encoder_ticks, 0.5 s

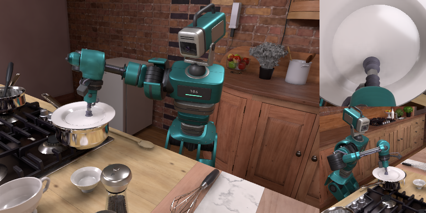R joints 150 72 -109 103 -85 97 3, 407 -319 121, 15 -9 -98, 44 -89 15, 40. Torso joints 403. Camera 1048 70 442, -91 -21 -35, -24 97 6
3754,2862,812,3218,1077,3150,2080,40,403

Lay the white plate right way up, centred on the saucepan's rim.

3801,2872,856,3249,1096,3208,2132,40,403
